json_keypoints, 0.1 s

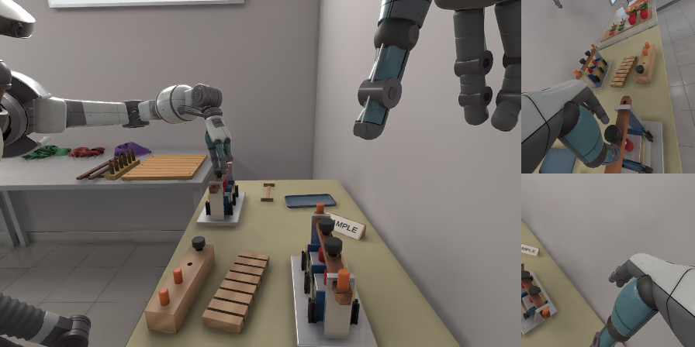R 680 -611 430, 0 0 -100, 100 0 0, 119, tips 21 -14 152, 30 130 154, 6 130 155. L 646 106 181, 1 0 -100, -18 98 0, 27, tips 21 -25 153, 22 -91 155, 9 -54 92. Base. Camera 446 -784 461, 35 88 -32, 93 -37 -2
{"right": {"points": [679.8, -611.2, 550.1, 610.2, -611.4, 430.2, 749.2, -611.3, 430.0], "thumb": [21.3, -13.6, 151.9], "index": [29.9, 129.6, 153.6], "middle": [5.7, 130.3, 154.5]}, "left": {"points": [645.5, 106.6, 300.7, 642.1, 129.5, 180.6, 650.6, 83.4, 180.7], "thumb": [21.5, -25.2, 153.3], "index": [21.8, -90.7, 155.0], "middle": [9.0, -54.1, 92.5]}, "base": [0.0, 0.0, 0.000]}

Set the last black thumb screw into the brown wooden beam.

{"right": {"points": [679.6, -611.4, 550.1, 610.0, -611.5, 430.2, 749.0, -611.5, 430.1], "thumb": [21.2, -13.5, 151.9], "index": [30.0, 129.5, 153.6], "middle": [5.7, 130.2, 154.5]}, "left": {"points": [640.9, 95.8, 331.7, 637.4, 119.1, 211.6, 645.9, 72.5, 211.7], "thumb": [21.5, -24.3, 153.3], "index": [21.6, -91.1, 154.9], "middle": [8.9, -54.1, 92.6]}, "base": [-0.1, 0.1, 0.000]}
